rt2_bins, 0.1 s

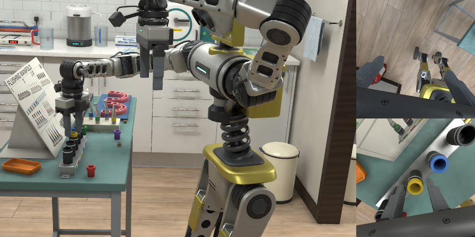R 470 -224 97, 0 0 -100, -75 -66 0, 39. L 338 272 389, 0 0 -100, 0 -100 0, 110. Base. Camera 595 1270 626, -30 -91 -30, -95 30 5

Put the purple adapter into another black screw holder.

0 121 121 132 128 128 128 164 128 128 128 128 128 128 0 128 128 128
